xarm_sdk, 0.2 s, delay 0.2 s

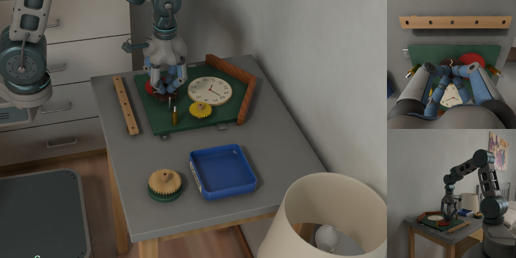R 505 -153 53, 0 0 -100, 68 73 0, 11, tips 0 -15 157, 15 0 157, 0 15 157, -15 0 157. Base. Camera 256 -1266 937, 21 71 -67, 97 -25 4
arm.set_servo_cartesian([504.8, -152.8, 52.7, 179.8, 0.1, 137.1])
arm.set_gripper_position(56)
arm.move_thumb(0.0, -14.8, 156.9)
arm.move_index(14.6, 0.0, 156.9)
arm.move_middle(0.0, 14.9, 157.2)
arm.move_ring(-15.1, 0.0, 157.2)
base.move(0.0, 0.0, 0.0)

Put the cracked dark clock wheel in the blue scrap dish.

arm.set_servo_cartesian([509.3, -169.7, 102.4, 179.9, 0.0, 137.1])
arm.set_gripper_position(0)
arm.move_thumb(0.0, -6.7, 152.9)
arm.move_index(2.6, 0.0, 150.9)
arm.move_middle(0.0, 0.9, 150.2)
arm.move_ring(-2.1, 0.0, 150.1)
